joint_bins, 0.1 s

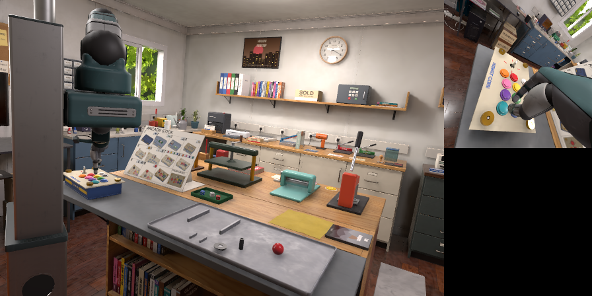R joints -78 61 125 -43 0, 137 422 114, 0 0 -100, 21 98 0, 0, tips 15 35 123, 16 55 124, 6 43 74. Torso joints 860. Base. Camera -138 -836 452, 58 80 -16, 82 -57 9

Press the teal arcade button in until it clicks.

128 128 128 128 128 1 129 135 125 130 120 125 128 128 127 128 128 128 128
